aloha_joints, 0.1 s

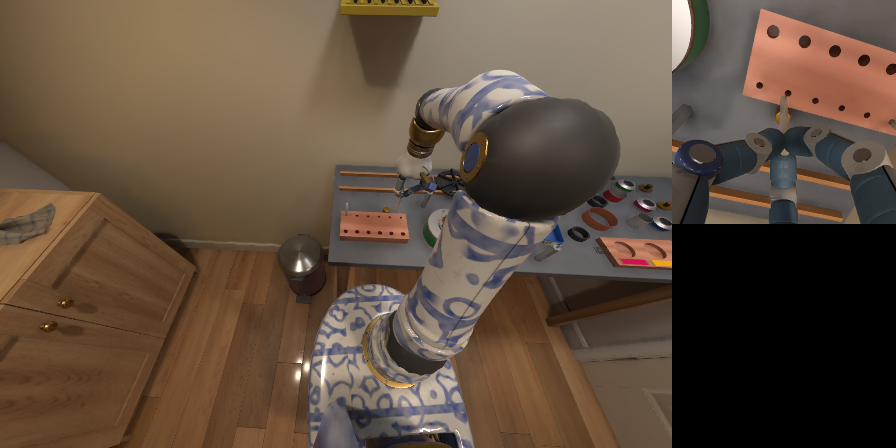R joints 14 10 3 108 0 62 -81, 450 -75 175, 1 1 -100, 34 94 1, 2, tips 0 -8 146, 8 4 146, -9 5 146. Torso joints 537. Base. Camera 11 147 672, 56 -3 -83, -5 -100 0
[0.248, 0.167, 0.058, 1.890, -0.003, 1.076, -1.414, 0.01, 0.000, -0.008, 0.146, 0.008, 0.004, 0.146, -0.009, 0.005, 0.146, 0.537, 0.000, 0.000, 0.000]

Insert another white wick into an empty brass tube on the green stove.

[0.341, 0.169, -0.001, 1.853, 0.000, 1.110, -1.541, 0.01, 0.000, 0.006, 0.138, -0.011, -0.006, 0.133, 0.009, -0.005, 0.133, 0.537, 0.000, 0.000, 0.000]
